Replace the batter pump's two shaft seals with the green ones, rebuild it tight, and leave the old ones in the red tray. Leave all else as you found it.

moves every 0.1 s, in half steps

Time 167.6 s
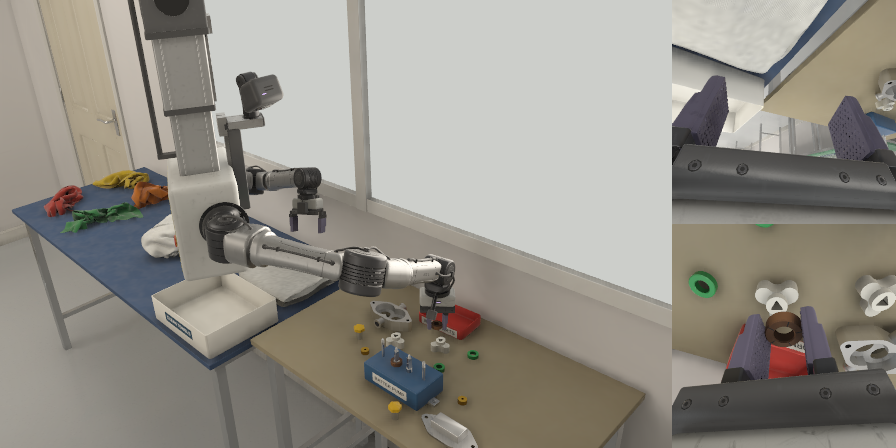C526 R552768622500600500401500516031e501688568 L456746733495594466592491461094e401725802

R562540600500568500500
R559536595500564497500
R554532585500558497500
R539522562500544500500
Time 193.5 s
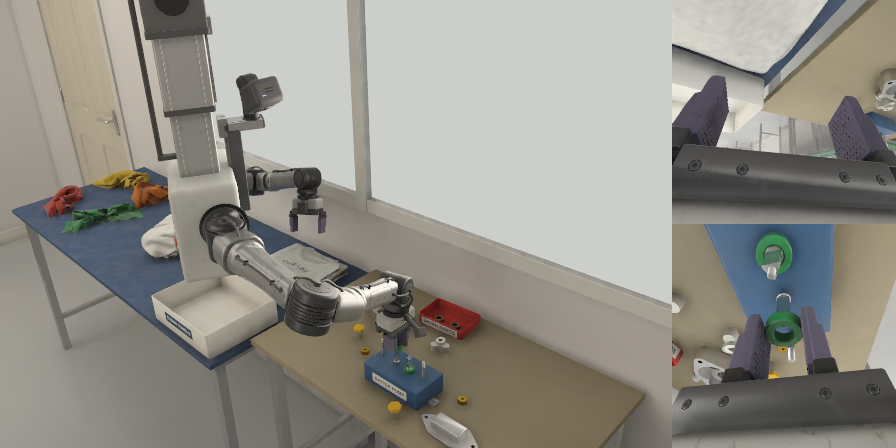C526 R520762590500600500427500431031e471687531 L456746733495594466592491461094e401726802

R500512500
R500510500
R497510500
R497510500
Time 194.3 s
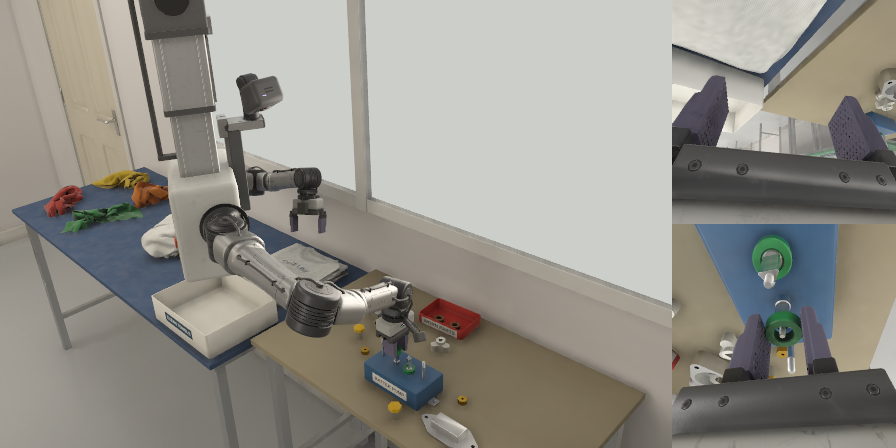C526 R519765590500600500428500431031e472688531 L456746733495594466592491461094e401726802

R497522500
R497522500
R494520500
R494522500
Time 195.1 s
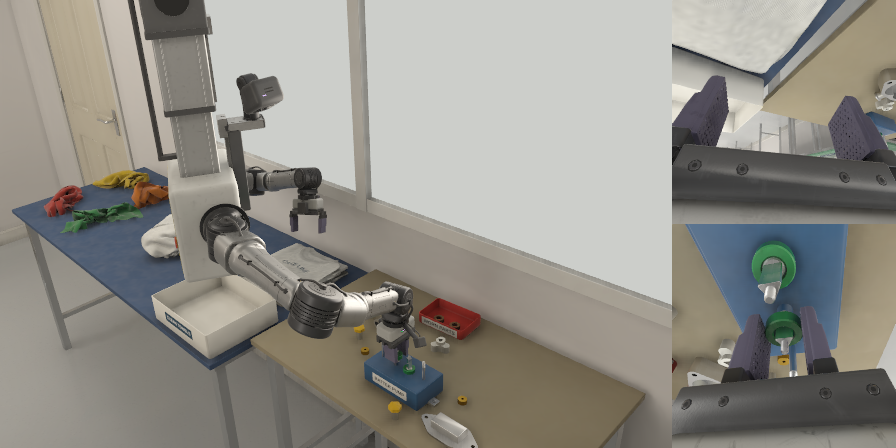C526 R520769591501600500428501431031e473689532 L456746733495594466592491461094e401726802

R494522500
R493522499e506500505
R493522499
R496522499
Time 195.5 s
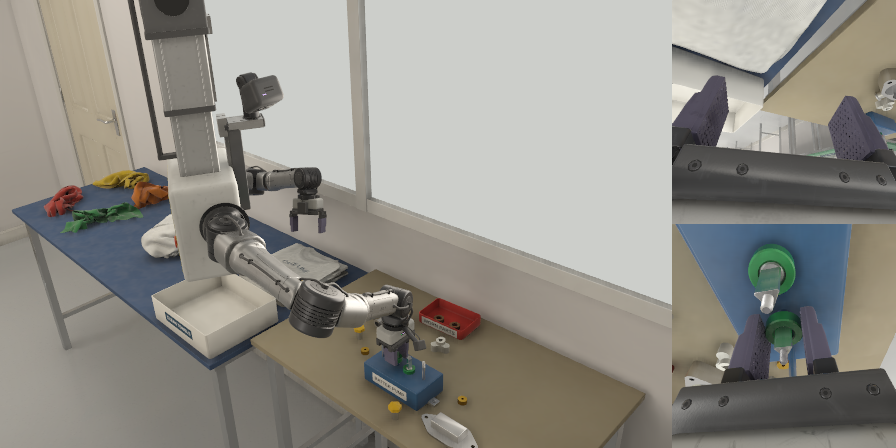C526 R520772591501600500428501431031e474689533 L456746733495594466592491461094e401725802

R496522499
R496522499
R496522499
R496522499
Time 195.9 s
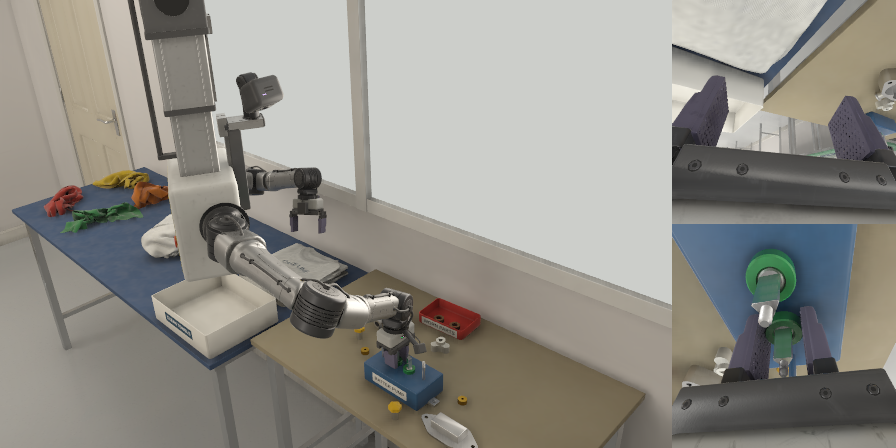C526 R520774591500600500428501431031e474690534 L456746733495594466592491461094e401725802

R496522499
R496522499
R499502502500500500500
R497502500
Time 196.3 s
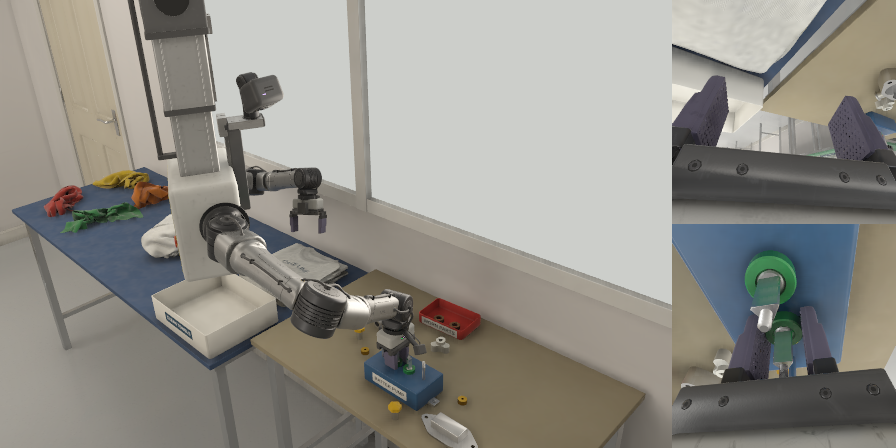C526 R520775591500600500428500431031e474691534 L456746733495594466592491461094e401725802

hold
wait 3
R497502500500500500511
R498500499
R500500500
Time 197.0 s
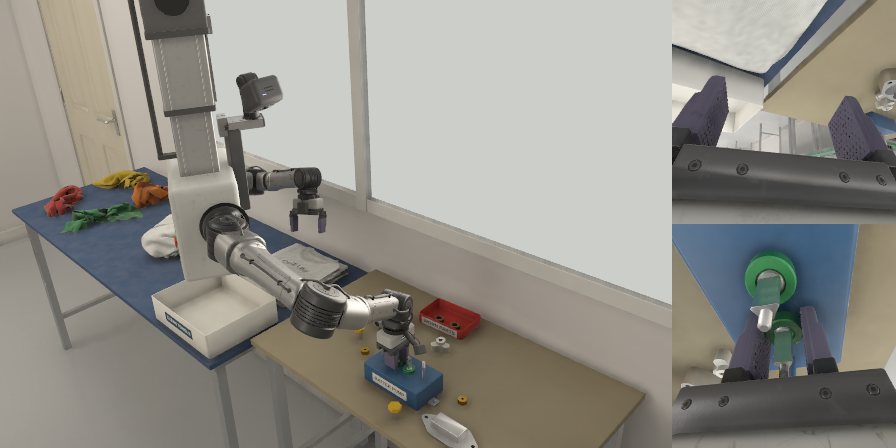C526 R520775591501600500428501431031e474691534 L456746733495594466592491461094e401725802

hold
hold
hold
hold
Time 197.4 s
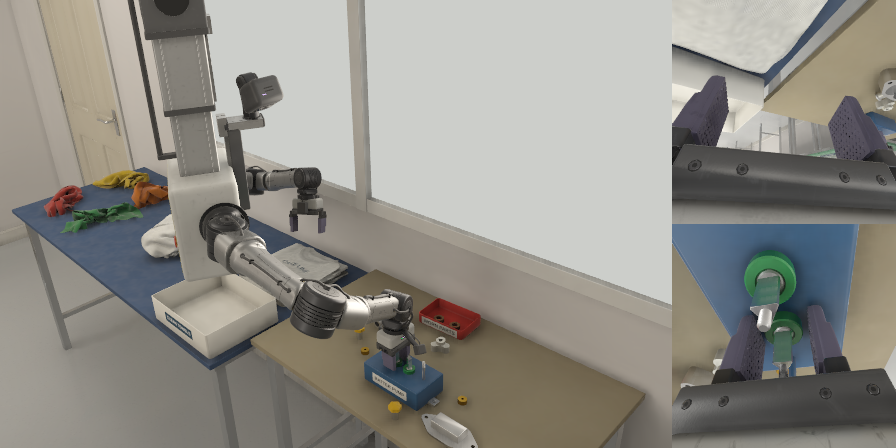C526 R520775591501600500428500431042e474691534 L456746733495594466592491461094e401725802

hold
hold
R501482498
R500462500
R502438501
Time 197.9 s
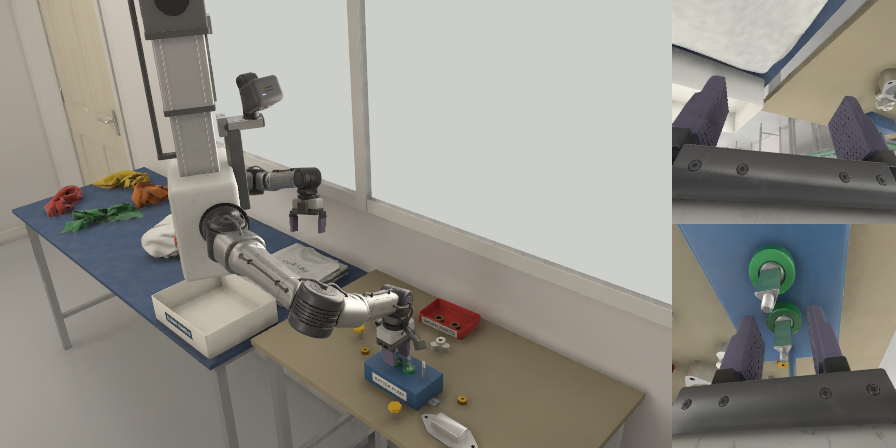C526 R520770590501600500428501431042e473689533 L456746733495594466592491461094e401725802

R499422507
R501420527
R500432552499500502540
R502466591499500502540e555486544
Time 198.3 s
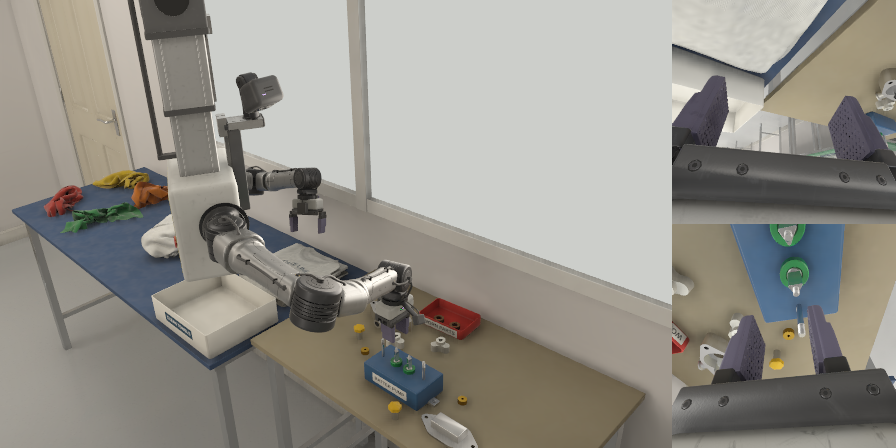C526 R520756596500600500428500431042e473686533 L456746733495594466592491461094e401725802

R502498618500500500540e577496570
R501520632502500501540e585506588
R501526632502500501540e582514598
R501528632500500500532e575520603
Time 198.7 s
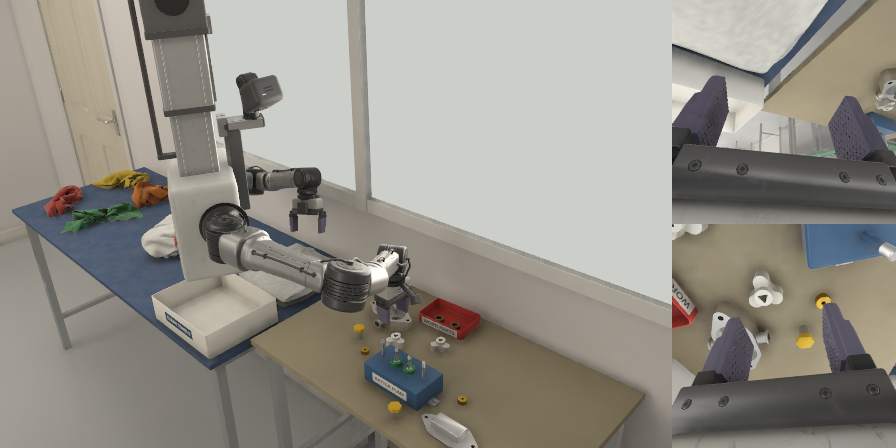C526 R520758624500600500427500431070e490686549 L456746733495594466592491461094e401725802

R501530632e569520611
R499530633
R502530630
R501542616
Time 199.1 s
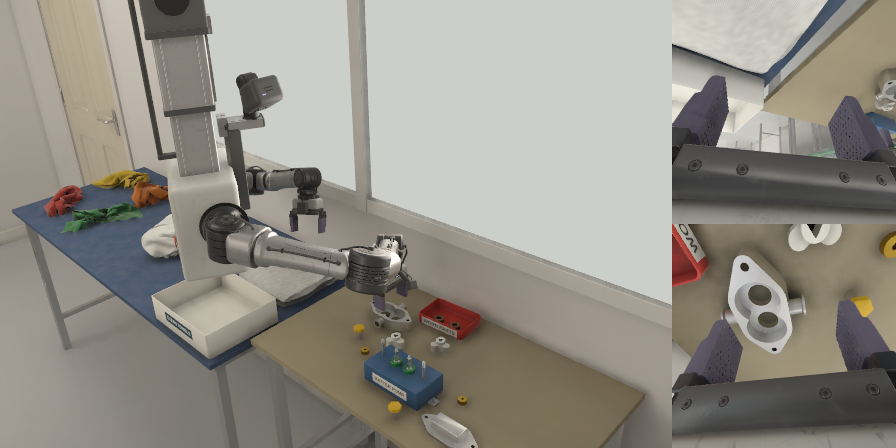C526 R521765651500600500427500431088e503691573 L456746733495594466592491461094e401725802

R501554595
R500556555
R500546521
R500528500e501510511
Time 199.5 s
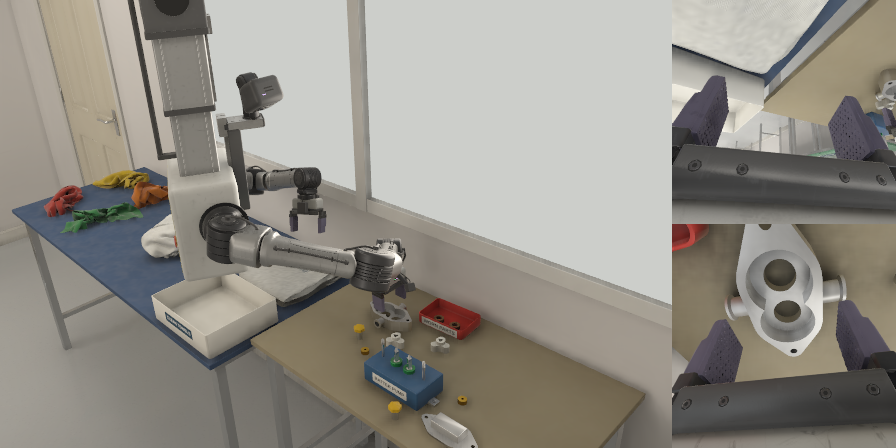C526 R520775662500600500427500431088e506699587 L456746733495594466592491461094e401725802

hold
hold
hold
R500508500
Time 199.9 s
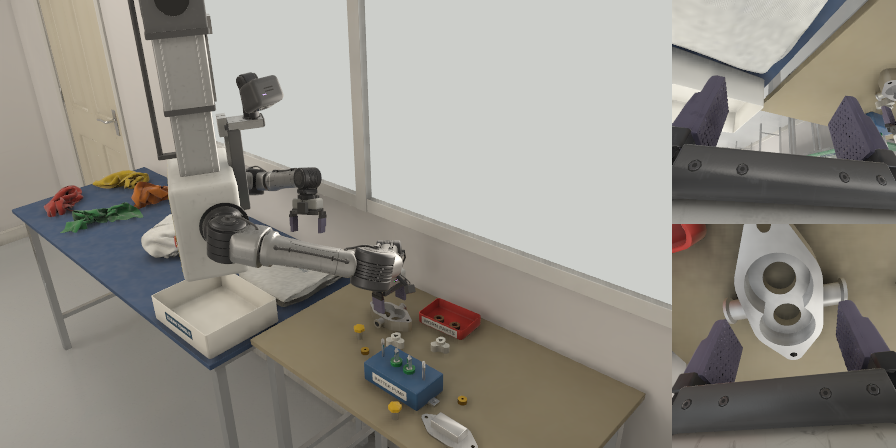C526 R520775662500600500427500431088e506698587 L456746733495594466592491461094e401725802

R502516501
R502526501
R502530501
R500528500
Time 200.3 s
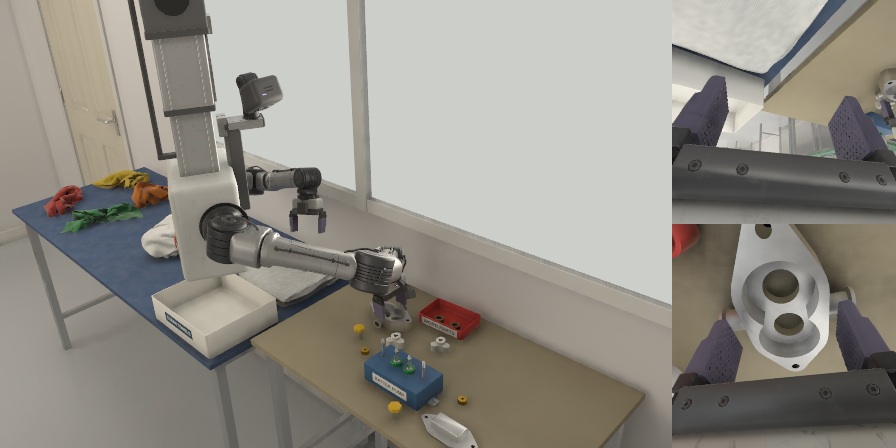C526 R521780662500600500428500431088e505701589 L456746733495594466592491461094e401725802

R500520500
R500510500
hold
R500500500
R500500500500500500478
hold
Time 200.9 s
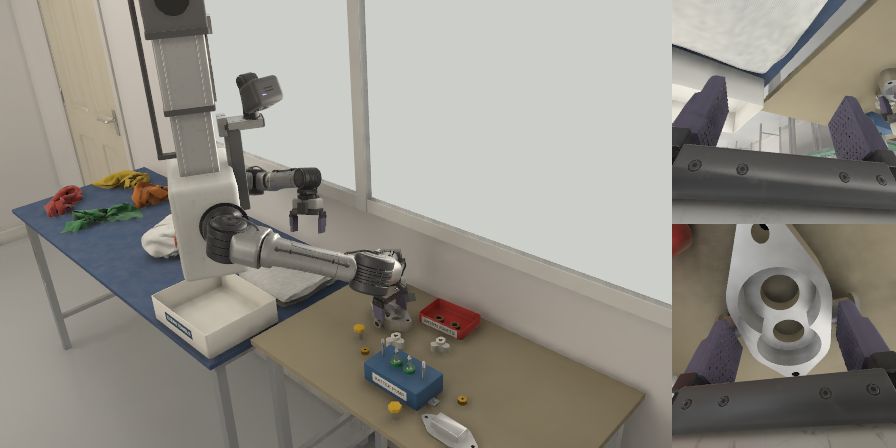C526 R521783662500600500428500431088e505703589 L456746733495594466592491461094e401725802

hold
hold
hold
hold
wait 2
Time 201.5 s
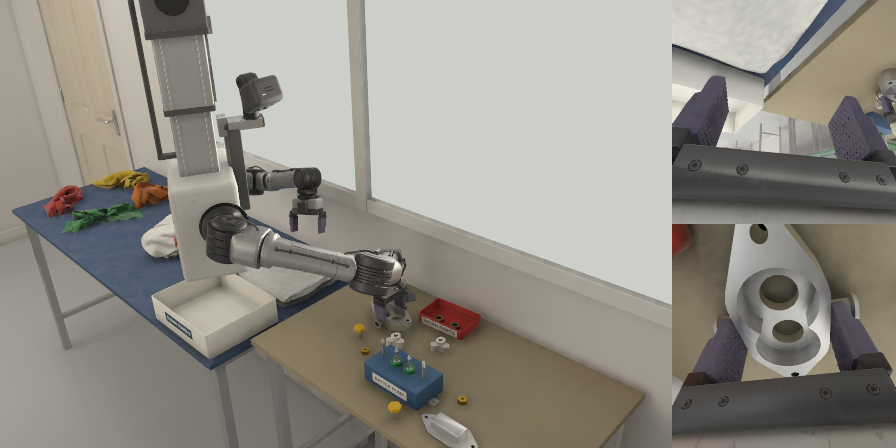C526 R521783662500600500428500431077e505703589 L456746733495594466592491461094e401725802

R502482501
R501462498
R504430493
R508406478
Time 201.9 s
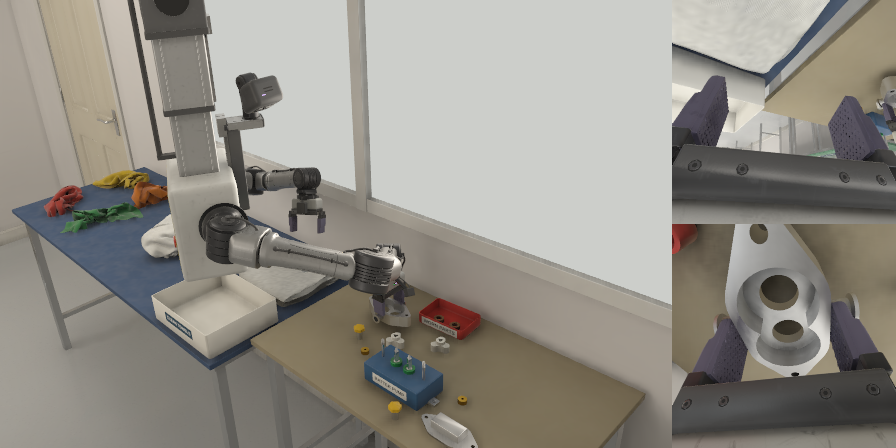C526 R520775661500600500427500431077e505700587 L455746733495594466592491461094e401725802

R510394445e492440435
R507406414e480440409
R508426389e466454392
R508442376e454462387
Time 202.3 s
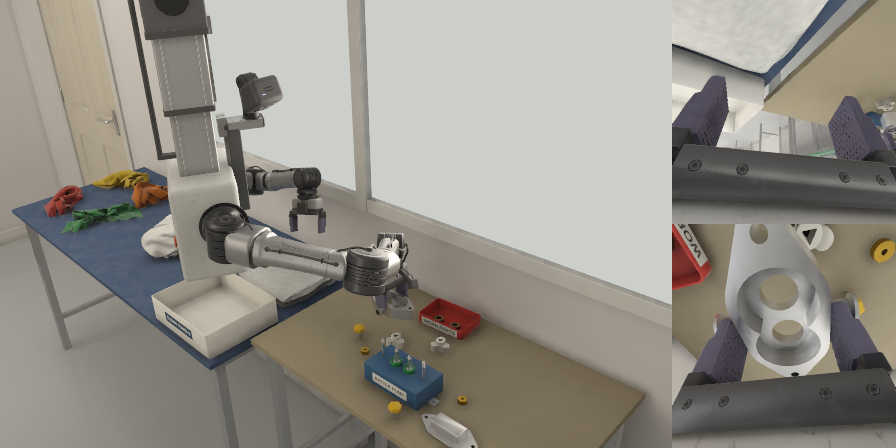C526 R521760643500600500428500431077e502690570 L456746733495594466592491461094e401725802

R509446372e444464387
R509446372e438468394
R508446370e429474398
R508446370e423480403
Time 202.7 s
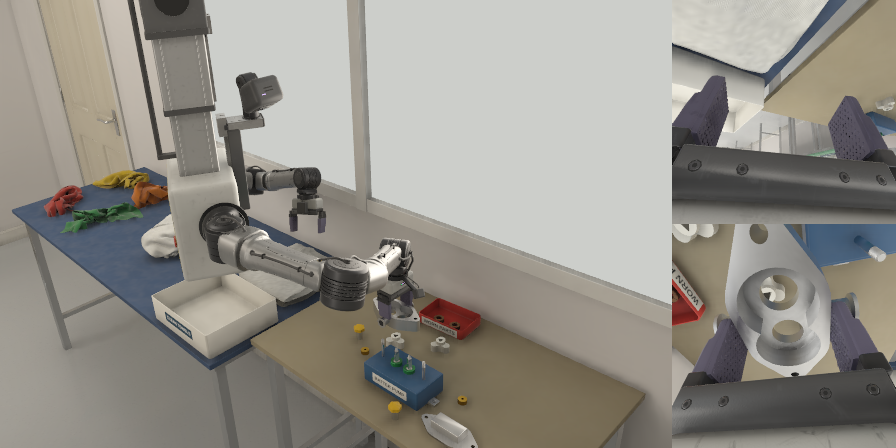C526 R522751616500600500428500431077e489684548 L456746733495594466592491461094e401725802

R509446369e416484410
R509452372e417488422
R509474384e427494438
R506502403e444502455
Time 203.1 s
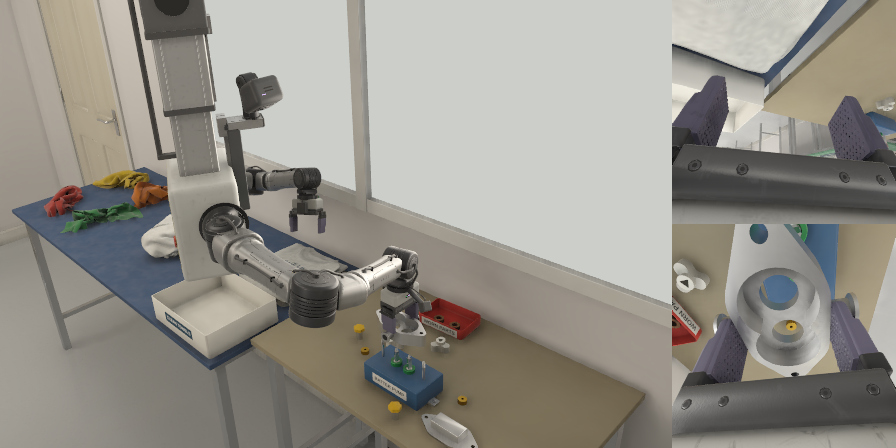C526 R523746592500600500428500431077e473682532 L456746733495594466592491461094e401725802

R505524439e470508477
R504528474e491506492
R504514498
hold
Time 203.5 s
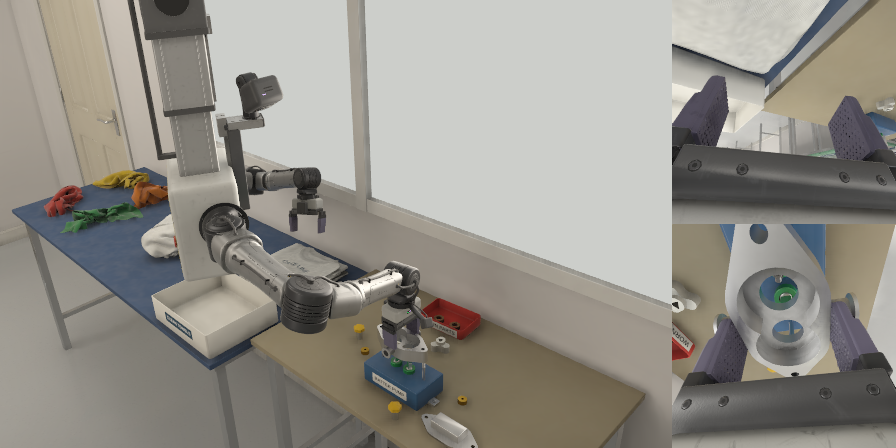C526 R523752587500600500428500431077e469684529 L456746734495594466592491461094e401725802

R504488498
hold
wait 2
R504488498
R506488500
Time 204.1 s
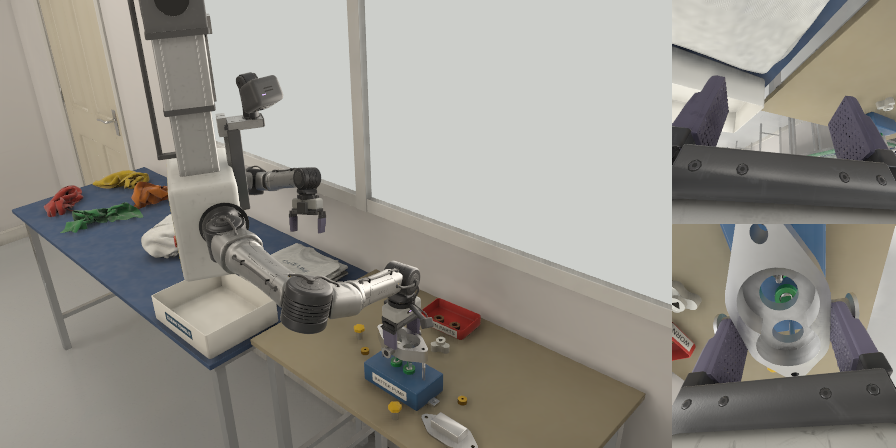C526 R523752586500600500427500431077e469684529 L456746733495594466592491461094e401725802

R506488500
hold
hold
hold
R501492498
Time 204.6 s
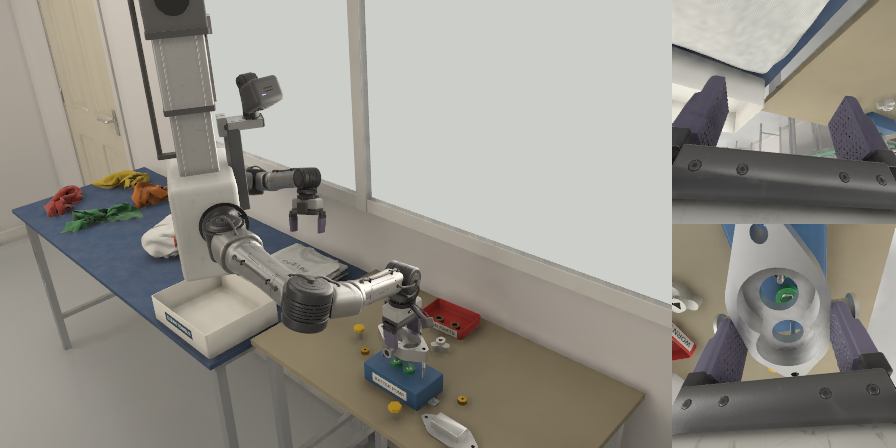C526 R524752587500600500427500431077e469684530 L456746733495594466592491461094e401725802

R501496498
R501498498
R504500498
R504500498
